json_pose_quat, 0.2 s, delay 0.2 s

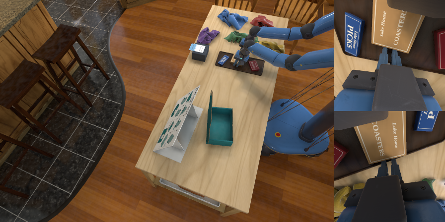R 647 -104 27, 20 8 -98, 97 12 21, 13. L 632 20 27, 21 -3 -98, -97 -11 -20, 13. Base. Camera 406 1201 1296, 32 -38 -87, -84 -54 -7
{"right": {"position": [0.647, -0.104, 0.027], "rotation": [0.049, 0.658, 0.745, 0.095], "gripper": 0.013}, "left": {"position": [0.632, 0.020, 0.027], "rotation": [0.059, -0.741, 0.663, -0.088], "gripper": 0.013}, "base": [0.000, 0.000, 0.000]}

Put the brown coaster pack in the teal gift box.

{"right": {"position": [0.647, -0.098, 0.027], "rotation": [0.048, 0.659, 0.745, 0.095]}, "left": {"position": [0.633, 0.016, 0.027]}}
